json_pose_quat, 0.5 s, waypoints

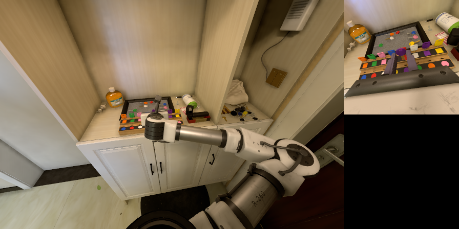R 723 -30 108, 91 -4 -41, -5 -100 -1, 25. Base. Head -12 38. Camera 255 -18 457, 77 -17 -61, -21 -98 0
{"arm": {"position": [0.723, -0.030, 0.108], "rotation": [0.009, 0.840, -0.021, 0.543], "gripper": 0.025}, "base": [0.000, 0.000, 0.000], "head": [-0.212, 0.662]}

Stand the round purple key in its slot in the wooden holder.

{"arm": {"position": [0.721, -0.029, 0.080], "rotation": [0.009, 0.842, -0.016, 0.539], "gripper": 0.000}, "head": [-0.213, 0.662]}
